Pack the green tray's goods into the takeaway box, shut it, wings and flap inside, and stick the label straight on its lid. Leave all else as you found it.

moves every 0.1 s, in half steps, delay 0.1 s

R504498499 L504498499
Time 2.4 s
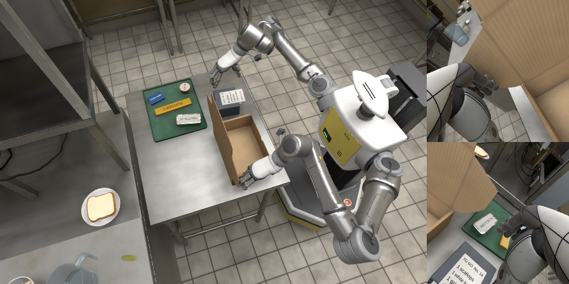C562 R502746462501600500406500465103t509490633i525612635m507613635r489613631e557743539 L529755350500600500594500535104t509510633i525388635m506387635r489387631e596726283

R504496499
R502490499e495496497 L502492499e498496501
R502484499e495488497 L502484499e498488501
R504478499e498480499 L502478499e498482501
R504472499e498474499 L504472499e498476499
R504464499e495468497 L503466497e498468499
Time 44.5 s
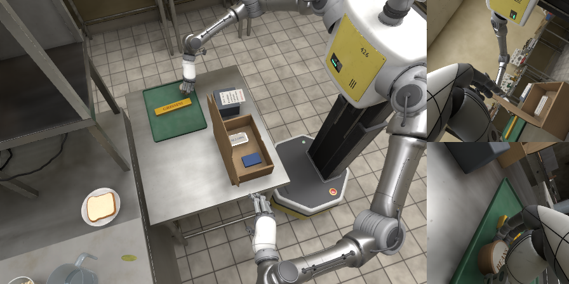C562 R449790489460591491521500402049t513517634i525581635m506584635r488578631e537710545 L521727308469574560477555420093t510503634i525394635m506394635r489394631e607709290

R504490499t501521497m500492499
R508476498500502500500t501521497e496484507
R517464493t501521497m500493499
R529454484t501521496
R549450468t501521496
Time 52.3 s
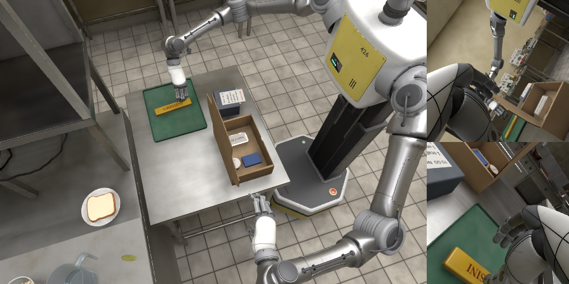C562 R443771464482598490537498407052t513517634i525585635m507586635r488586631e517703525 L521727308469574560477555420093t510503634i525394635m506394635r489394631e607709290

R478508494
hold
hold
hold
R502500501502500499500
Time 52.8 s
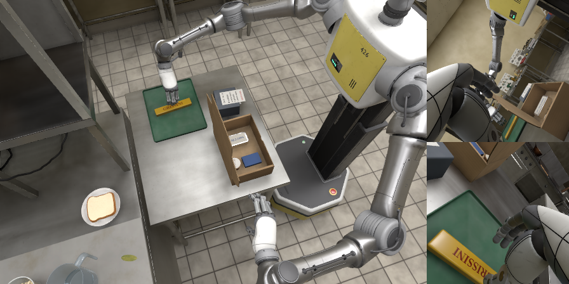C562 R435773462481598492536499407052t513517634i525585635m507586635r488586631e513703515 L521727307468574560477555420093t510503634i525394635m506394635r489394631e607709290

hold
R502506499
R502522501
R502540501501502502500
R502552499
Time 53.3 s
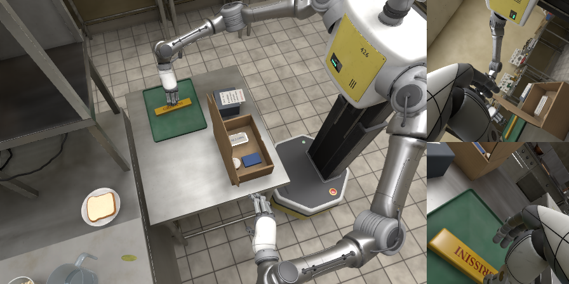C562 R435775462481598492536500407052t513517634i525585635m507586635r488586631e512704513 L521727307468574560477555420093t510503634i525394635m506394635r489394631e607709290

R502550499
R502538499
R502528501t501503500i500497500m500496500r500497500
R504526501t501505500i500495500m500495500r500495500
R504522501i500495500m500495500r500495500
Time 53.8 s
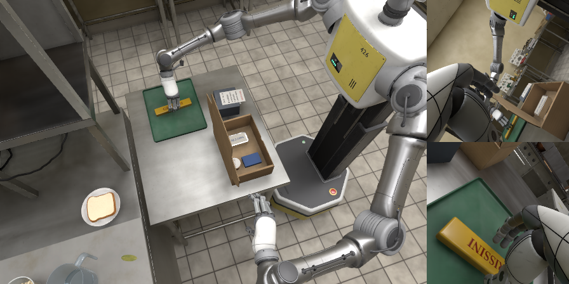C562 R434787461481598493536500407051t513517634i525584635m507585635r488585631e512708506 L521727307469574560477555420093t510503634i525394635m506394635r489394631e607709290

R504516501t501504500i500495500m500495500r500495500
R504506501t501503500i500495500m500495500r500495500
R504500501t500503500i500495500m500495500r500495500
R504498501t500499500i500495500m500495500r500495500
Rt500503500i500498500m500499500r500494500
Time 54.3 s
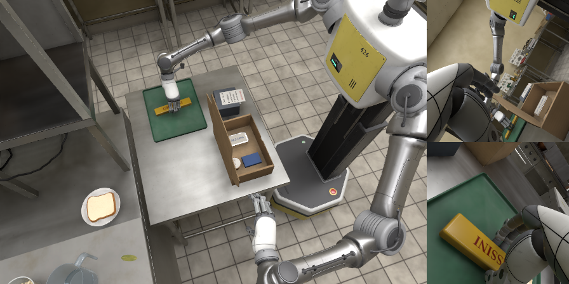C562 R435791461480598493536500407038t514522634i525576635m507577635r488577631e512709503 L521727307468574560477555420093t510503634i525394635m506394635r489394631e607709290

Rt501512498i500496499m500499499r500496500
Rt502520496i499493498m500497499r500498499
Rt502522495i499491497m500496498r500497499
R506496500t502521495i499489497m500494498
Rt502520495
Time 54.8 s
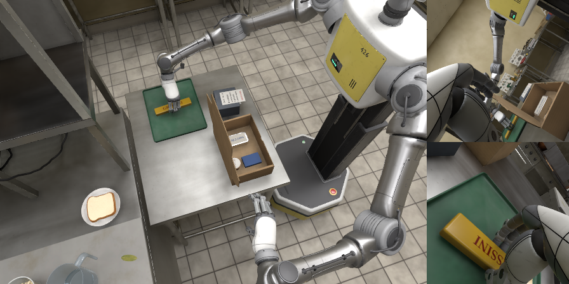C562 R435791461480598493536500407034t514524634i524575635m507575635r488575631e512709503 L521727307469574560477555420093t510503634i525394635m506394635r489394631e607709290

Rt501520496
Rt501520496
Rt501520496
R504494501t501520495
R507482502500502500500t501520495
